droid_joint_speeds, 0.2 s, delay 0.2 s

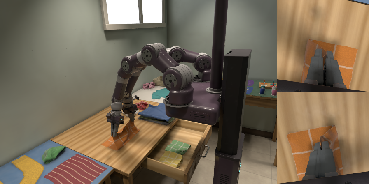R joints -27 70 10 71 -19 35 -48, 487 -22 885, 1 -21 -98, -100 -2 0, 2. L joints -10 52 47 55 -33 34 -50, 485 181 876, 1 30 -95, 100 1 1, 8. Torso joints 855. Base. Camera -225 917 1485, 53 -78 -32, -84 -54 -7

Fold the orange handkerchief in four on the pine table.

[0.06, 0.34, -0.14, -0.41, 0.09, 0.13, -0.16, 1.00, 0.02, 0.37, -0.24, -0.29, 0.07, 0.11, -0.11, 0.95, 0.000, 0.000, 0.000, 0.00]
